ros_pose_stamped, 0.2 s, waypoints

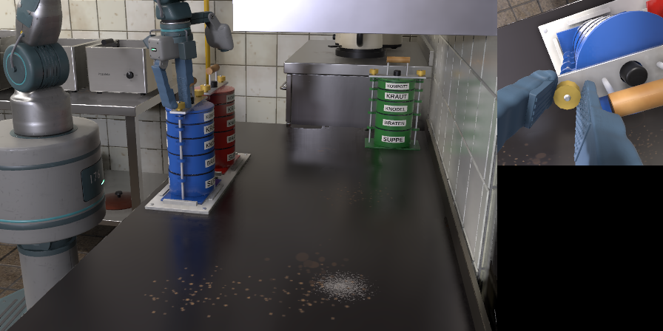R 468 -207 237, 5 5 -100, 63 77 7, 24. Base. Camera 771 -1426 505, -12 94 -32, 99 13 0
pose: {position: {x: 0.4682, y: -0.2073, z: 0.2374}, orientation: {x: 0.335, y: 0.942, z: 0.032, w: 0.013}}
gripper: {position: 0.0238}
base: {forward: 0.0000, left: 0.0000, turn_left: 0.000}

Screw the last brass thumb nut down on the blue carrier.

pose: {position: {x: 0.4700, y: -0.2088, z: 0.2380}, orientation: {x: 0.473, y: 0.881, z: 0.030, w: 0.017}}
gripper: {position: 0.0000}
base: {forward: 0.0000, left: 0.0003, turn_left: 0.000}
